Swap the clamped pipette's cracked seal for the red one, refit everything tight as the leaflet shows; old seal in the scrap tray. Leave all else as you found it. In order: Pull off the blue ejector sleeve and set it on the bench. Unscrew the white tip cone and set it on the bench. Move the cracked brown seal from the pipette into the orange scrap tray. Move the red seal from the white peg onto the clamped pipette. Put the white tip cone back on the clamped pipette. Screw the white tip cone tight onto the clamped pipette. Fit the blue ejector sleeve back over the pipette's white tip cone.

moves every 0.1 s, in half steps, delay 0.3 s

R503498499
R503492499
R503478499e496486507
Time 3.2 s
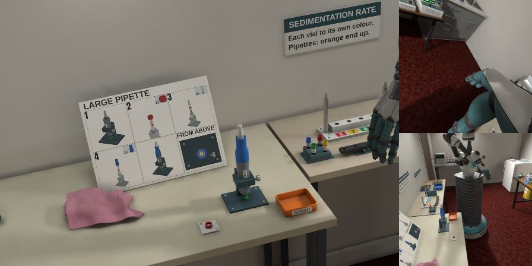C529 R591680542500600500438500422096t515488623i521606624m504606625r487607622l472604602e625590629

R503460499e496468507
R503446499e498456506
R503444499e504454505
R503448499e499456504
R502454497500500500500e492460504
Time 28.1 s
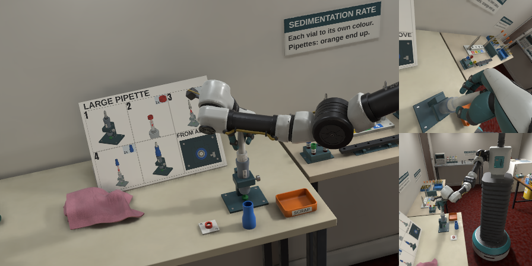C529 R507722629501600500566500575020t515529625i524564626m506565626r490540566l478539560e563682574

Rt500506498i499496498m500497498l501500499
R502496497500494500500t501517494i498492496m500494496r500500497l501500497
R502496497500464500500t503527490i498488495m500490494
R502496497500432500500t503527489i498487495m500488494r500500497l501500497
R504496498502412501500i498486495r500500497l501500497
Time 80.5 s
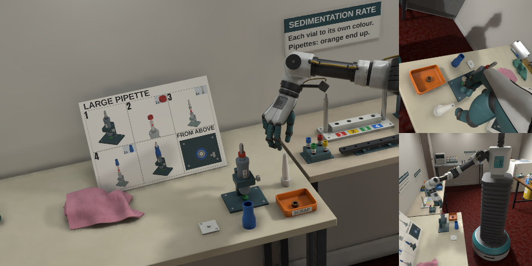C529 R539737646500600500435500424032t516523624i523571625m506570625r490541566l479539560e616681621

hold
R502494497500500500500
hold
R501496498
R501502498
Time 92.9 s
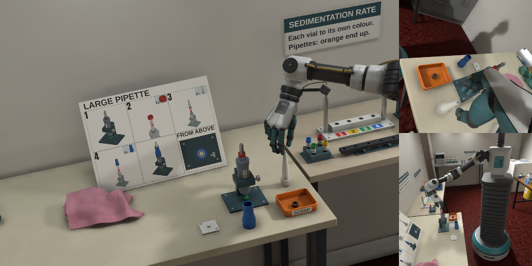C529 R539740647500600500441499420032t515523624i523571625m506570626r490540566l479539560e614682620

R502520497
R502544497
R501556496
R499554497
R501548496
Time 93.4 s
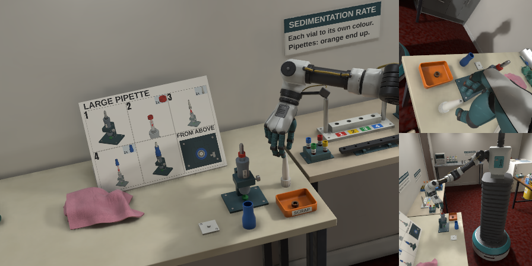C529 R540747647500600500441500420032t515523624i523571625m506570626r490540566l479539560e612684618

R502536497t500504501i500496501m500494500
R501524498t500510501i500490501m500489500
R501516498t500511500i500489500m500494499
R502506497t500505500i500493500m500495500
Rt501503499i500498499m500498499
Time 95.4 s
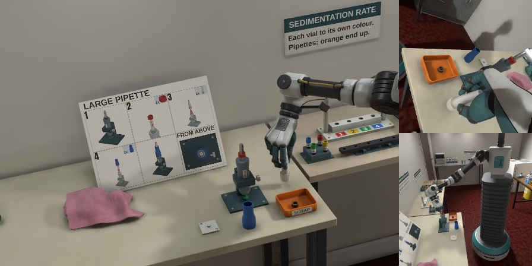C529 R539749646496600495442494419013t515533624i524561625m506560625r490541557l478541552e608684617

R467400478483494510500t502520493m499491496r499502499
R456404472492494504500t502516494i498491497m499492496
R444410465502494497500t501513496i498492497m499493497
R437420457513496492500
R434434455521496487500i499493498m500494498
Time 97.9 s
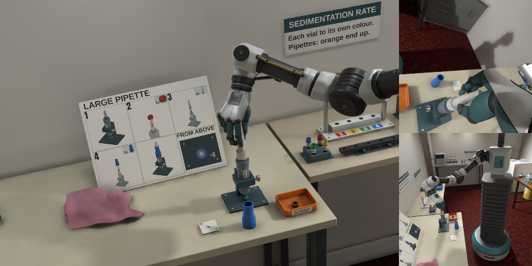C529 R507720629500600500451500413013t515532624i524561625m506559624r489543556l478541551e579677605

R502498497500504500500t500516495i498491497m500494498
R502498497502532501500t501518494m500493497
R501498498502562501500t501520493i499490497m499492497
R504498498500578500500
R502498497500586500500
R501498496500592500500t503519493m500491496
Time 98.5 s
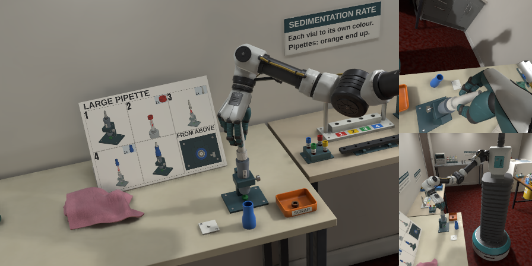C529 R507720629500600501438501421013t515532624i523561625m507559625r489543556l478541551e587683607

R501498496499596502500
R501498496499598502500
R501498496500600500500
R499498494501604498500
R499498494503608499500
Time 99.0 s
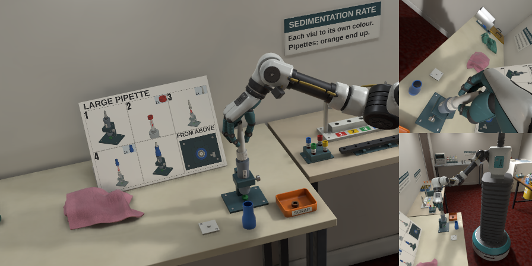C529 R507720629500600500400500491012t513533624i525560625m506560625r489543556l478541551e603695605

R499498494502612501500t505519493i497490496
R498496496500614500500
R498496496499616497500
R498496496501616498500
R498496496501614498500
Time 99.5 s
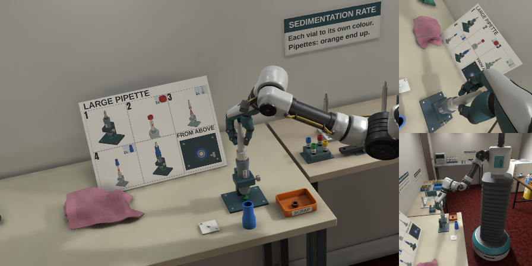C529 R507720629500600499445500584012t513532624i524560625m506560625r489543556l478541551e591704584

R498496496501610498500t506520493i498491497
R498496496501602498500
R498496496500592500500t505517495i499492498m500492497
R499496497500564500500t502507498i500496499m500497499
Rt500499500i500500499m500501500
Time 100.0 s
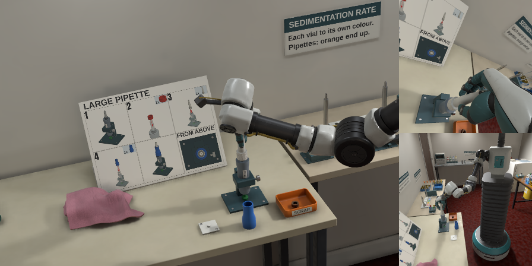C529 R507720629500600500542500591012t513532624i523560625m506560625r489543556l478541551e569690574

R499498497500478500500t500497500i499502500m500502500
R501498496500438500500t500495500i499504500m500504500
R503498495500414500500i500504500
R504496498499404502500
R504496498499400502500m500501499
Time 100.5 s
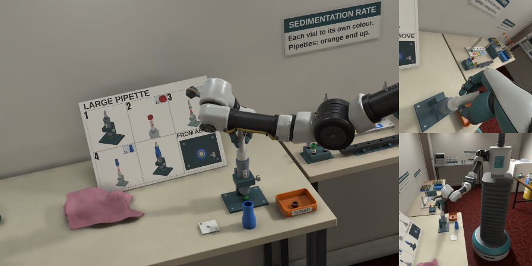C529 R507721628500600500554500584017t513530624i523562625m506563625r489543556l478541551e567688574

R504494498502400501500t501500500m500502500r500499502l500499501
R504496498502400501500t502500500i500501500r501497503l501497503
R503496499500400500500r500499505l501498505
R501496498500400500500t501499501i500501500r500499503
R501496498500398500500t501499501r500500502
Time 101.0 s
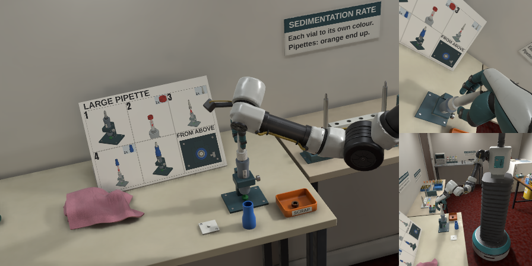C529 R507720628500600500469500595024t513527624i524566625m506566625r490542557l478541552e587703580

R502496497499400502500r500500502l500500502
R503496499497400501500r500500502
R503496499497400501500r500500502l500500502
R500494500497402501500r500500502
R500494500499404502500r500500502l501500502
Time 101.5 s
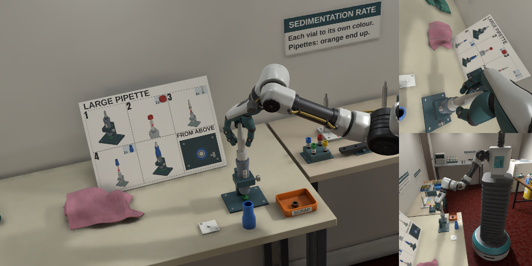C529 R507721628501600501403501522026t515526625i524567625m506567625r490541562l478539557e603699601

R500496500499406502500r500500502
R500496500500408500500t500506500i500496500m500495500r500499502
R498494499500412500500
R501494498500420500500t500506500i500496500m500495500
R502494497500444500500t500506500i500496500m500495500
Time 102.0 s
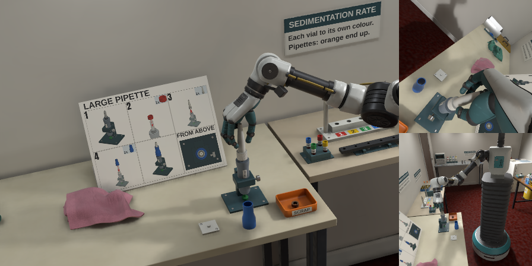C529 R507721629500600501420501440023t515527625i524566625m506566625r490540566l479539560e593687608

R503494495500474500500t500500499i500501500m500495500
Rt500500499i500501500m500497500
Rt500511497i499497499m500498498r500500499
Rt501519495i499492498m500495497r500500497l500500498
Rt501515496i499494498l501500497
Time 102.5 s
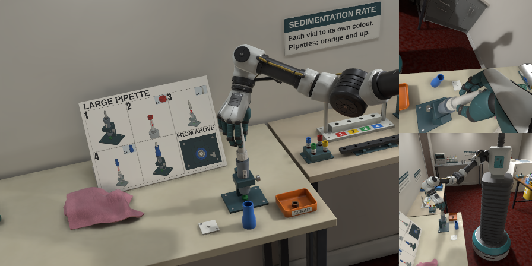C529 R507720629500600500452500413017t515530625i524563625m506560626r490540566l479539560e580678605

R502496497500510500500t501514496m500494497r500500497
R502496497500538500500t501516495i499493498m500492496r500500497l501501497
R502496497500566500500t501517494r500500497
R503496495500578500500r500500497l500500498
R503496495500586500500t502519494i499493498m499492496r500500497l500500498
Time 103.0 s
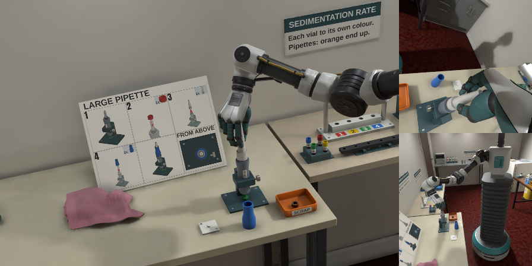C529 R507720629500600500441500419013t515533625i524562625m506560625r490540562l479539556e584681606

R501496496500592500500t503520493i499491497m499490495l500500498
R501496496502596501500t504522492i498490497m499489495r500501498l500501498
R502496494502598501500
R501496496500602500500r500501499l500501499
R499496494500606500500r499501499l500501499
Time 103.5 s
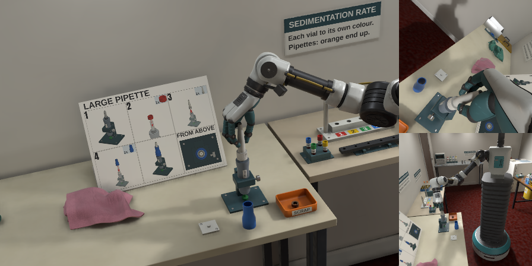C529 R508720629501600500403501477012t514533624i524561625m506560625r490540559l479540553e602693607

R498496496500608500500
R498496496501612498500
R498496496501614498500r500501499
R498496496502616497500
R498496496502616497500
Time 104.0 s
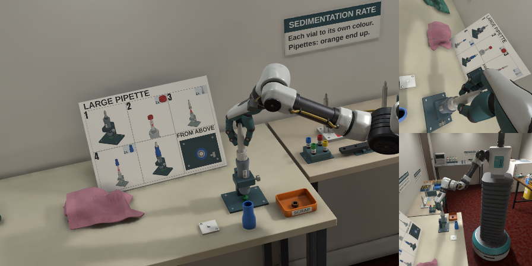C529 R508721629500600499425501566012t514533624i523561625m505560625r490541557l478541551e595704588

R498496496501614498500
R499496497501608498500
R498494499499600497500
R499494497499590497500t504517495i499493498m500492497r500501500
R499494497501556498500t501506499i500498499m500497499
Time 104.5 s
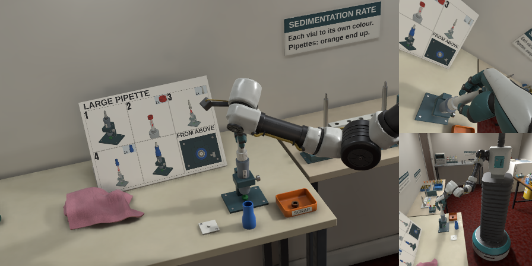C529 R507721628499600500519501598012t514533624i523561625m505560625r490542556l478541551e573694574

R499496497501516498500t500499500i500501500m500501500r500499500
R502496497498468499500t501497500i500503500m500503500r500499500
R502496497498432499500t501495499i500505500m500504499
R502496497500412500500t501494499i500506500m501505499r500500503l500499501
R502496497500404500500t501496500i500503500m501504500r500499504l500498505
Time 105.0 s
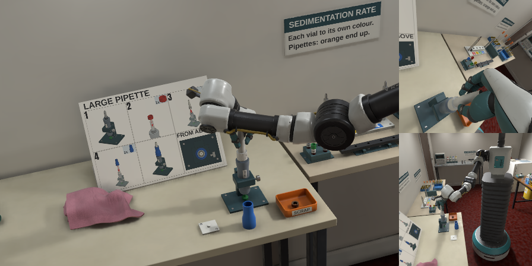C529 R507721628499600500558500582016t513531625i524563625m505563626r490542556l478541551e565685574

R505496496500400500500r500499507l500499504
R504494498500398500500
R502494497500400500500r500500504l501500502
R501496498502400501500
R501496498499398502500r500500502l500500502
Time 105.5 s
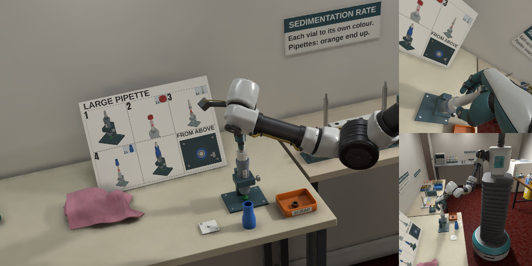C529 R507721628500600499483501599027t515526624i524567625m506567625r490540562l478540555e584702578

R501496498499398502500l500500502
R503496499499400502500
R504496498500400500500
R501494498498402499500l500500501
R500494500497404501500
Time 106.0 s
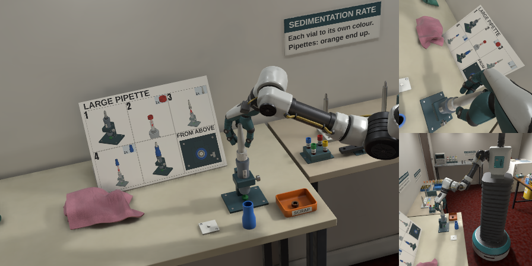C529 R507721628500600500411500545027t515526624i524567625m506568625r490540566l478540558e602701598

R500494500497406501500
R500496500497404501500l501499500
R498496499499408502500t500505500i500496500m500495500
R499496497499414502500
R501494498500422500500t500505500i500496500m500495500
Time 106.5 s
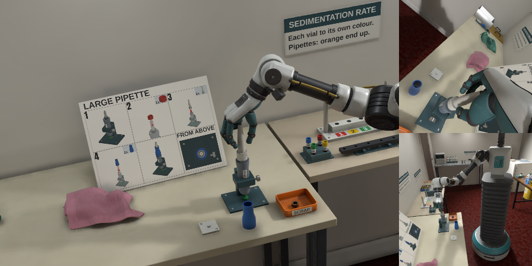C529 R508721629501600501413501450027t515526624i524567625m506568625r490540566l479539559e596689608

R502494497500450500500t500504500i500496500m500495500
R503494495t500504500i500495500m500495500
Rt500500499i500495500m500495500
Rt500505498i500499499m500499499
Rt501513496i499496498m500496497r500500498l500501499
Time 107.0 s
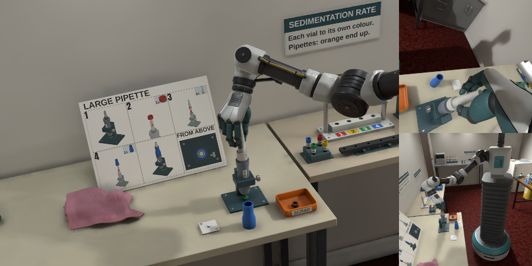C529 R507721629500600500451500413016t515530625i524562625m506560625r490540566l479539559e580678605

Rt502521494i498492497m500492496r500500497l500500497
R502496497500514500500t502522493i498490497m499490496r500500497
R502496497502544501500r500500497l501500497
R504496498502568501500r500500497
R502496497500582500500i498489496m500490495r500500497l501501498
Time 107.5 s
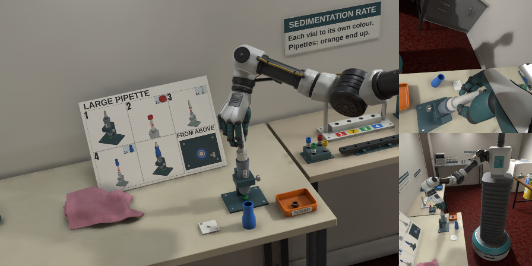C529 R507721629500600500448500415013t515532624i524561625m506559625r490540563l479539557e581679605

R502496497500588500500r500500497l500500498
R501496496500594500500
R502496494500596500500r500501497l500500498
R502496494499598502500
R501496496500602500500
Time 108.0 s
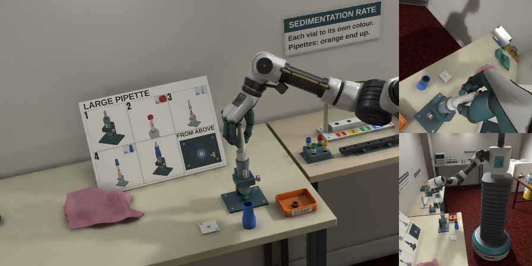C529 R507721629501600501407501463012t515533624i524561625m506559625r490540559l479540554e601692608

R501496496500606500500r499501499l500501499
R501496496500610500500
R501496496501614498500
R498496496499614497500r500501499l500501499
R498496496499614497500
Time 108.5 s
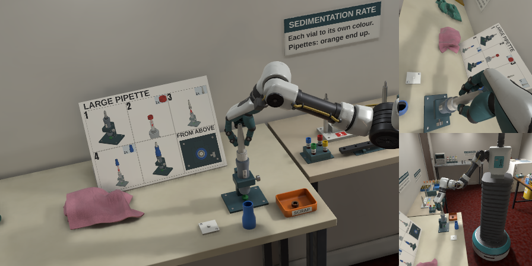C529 R508721629499600499421500561012t514533624i524561625m506560625r490541557l479540551e598703591

R499496497501614498500
R498494496501612498500
R498494496499606497500
R499494497499598497500
R501494496499582497500t504514496i499494498m500493497
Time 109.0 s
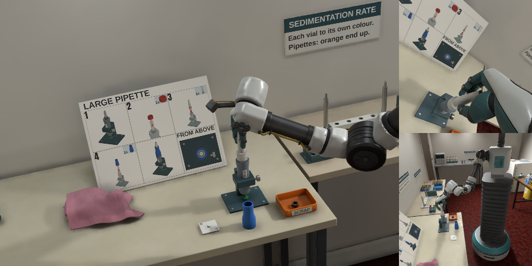C529 R507721629499600500504500600012t514532624i524560625m506560625r490542556l478541551e576697575

R501494496500548500500t501503499i500499499m500498499
R501496496500508500500t500498500i500502500m500501500
R501496496498460499500t501496500i500504500m500503500
R502496497498426499500t501495500i500506500m500506500r500500501l500500501
R502496497498410499500t501496500i500505500m500506499r500500503l500499503
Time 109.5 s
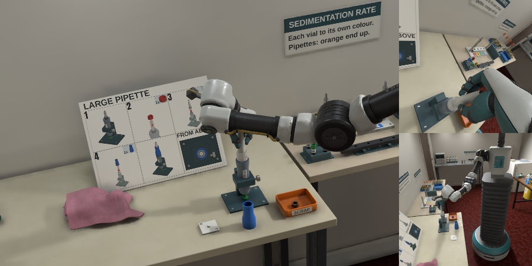C529 R507721629500600501564500577015t512531624i524561625m506561625r490542556l478541551e564683574

R502496497498402499500t501498500i500502500r500499504l501497504
R504496498500400500500m500501500r500498507l501498505
R504496498502400501500t501500500r500500504l500499503
R502496497500400500500r500500503l500500502
R502496497499400502500r500500502l500500502
